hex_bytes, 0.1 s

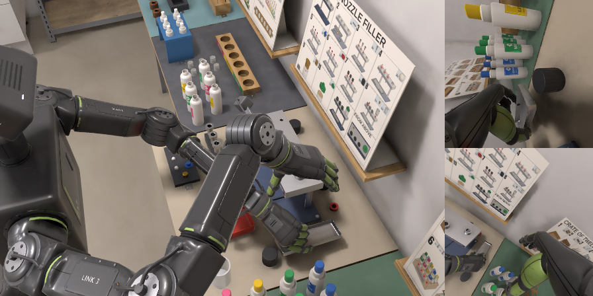R 113 757 584, 0 100 0, 96 0 27, 96, tips 15 -12 123, 21 106 124, 4 106 125, -13 107 122, -28 104 102. L 158 1098 668, 71 67 20, -32 6 94, 34, tips 16 -12 124, 15 -77 125, 6 -45 63, -10 -43 56, -22 -42 50. Base. Camera 1151, -4 74 67, 100 5 0

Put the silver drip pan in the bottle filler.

8008008008008008000008008008008008008008008008008008008008008008008118B871179B7C5703CE0800800800800800800800800800800800800800800800800800800
